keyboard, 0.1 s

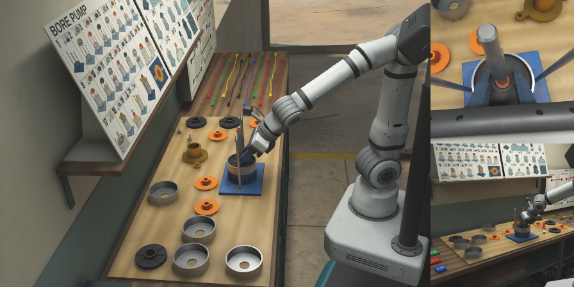R 14 780 1201, -62 77 16, 24 0 97, 32. Base. Camera 871, -4 51 86, 100 9 0

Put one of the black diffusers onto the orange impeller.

> x32
